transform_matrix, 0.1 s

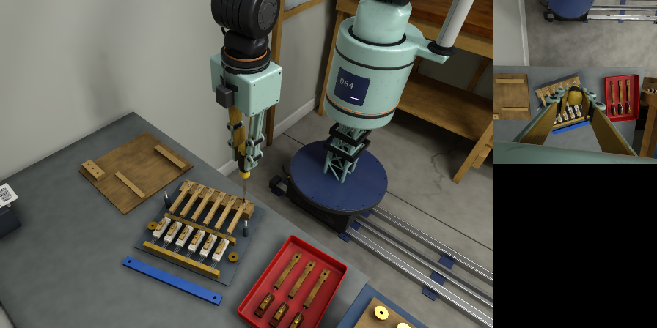R 782 48 233, 0 0 -100, 13 99 0, 31. Base. Camera 1207 422 785, -53 -46 -72, -66 75 1
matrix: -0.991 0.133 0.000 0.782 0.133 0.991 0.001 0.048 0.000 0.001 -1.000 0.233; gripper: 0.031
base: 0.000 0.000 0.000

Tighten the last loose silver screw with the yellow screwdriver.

matrix: -0.987 0.158 0.000 0.782 0.158 0.987 0.001 0.048 0.000 0.001 -1.000 0.227; gripper: 0.022
